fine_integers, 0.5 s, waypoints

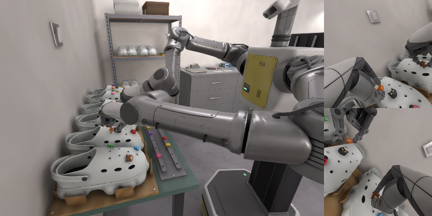R 733 44 130, 36 -31 -88, 93 18 32, 7, tips 16 34 134, 17 66 136, 7 48 68, -11 46 60. L 751 219 146, 35 -36 -87, -86 25 -45, 8, tips 16 -33 134, 17 -67 135, 7 -49 68, -11 -47 60. Camera 586 732 430, -3 -92 -39, -100 3 -1
73325,4435,13017,17427,19891,40,726,1577,3365,13409,1722,6588,13555,705,4834,6779,-1098,4623,6015,75134,21923,14576,-17101,24174,-7794,821,1575,-3330,13375,1657,-6676,13516,705,-4866,6753,-1090,-4697,6030

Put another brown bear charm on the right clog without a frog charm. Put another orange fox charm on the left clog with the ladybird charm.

73691,4290,12539,17305,19683,213,0,1666,4442,13106,1856,5424,13162,699,4784,6817,-1095,4567,6039,75286,21696,14041,-16943,24219,-7859,0,1662,-4410,13090,1784,-5749,13258,701,-4868,6745,-1088,-4636,6020
